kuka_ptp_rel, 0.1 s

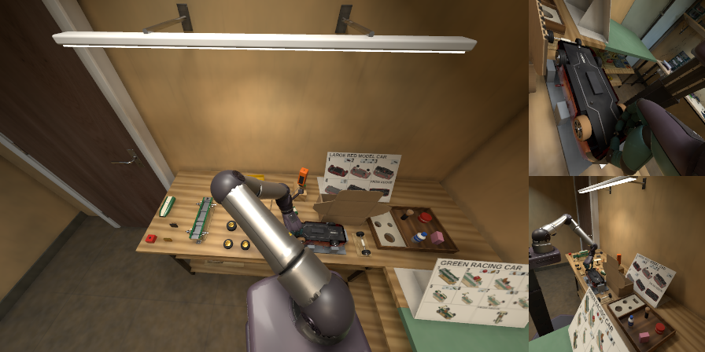R joints -35 75 -46 98 -143 -63 -51, 394 -61 91, 0 1 -100, -91 -40 0, 5, tips 17 30 107, 19 56 108, 6 43 74, -10 40 66, -21 39 60. Torso joints 861. Base. Camera 21 143 926, 67 -10 -73, -15 -99 0

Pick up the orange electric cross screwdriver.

PTP_REL {A1 0.01, A2 0.02, A3 0.00, A4 -0.06, A5 -0.01, A6 -0.04, A7 0.02}
GRIP(2.8)
SET_thumb({thumb_x -0.1, thumb_y 2.7, thumb_z -0.9})
SET_index({index_x -0.4, index_y 2.5, index_z -0.9})
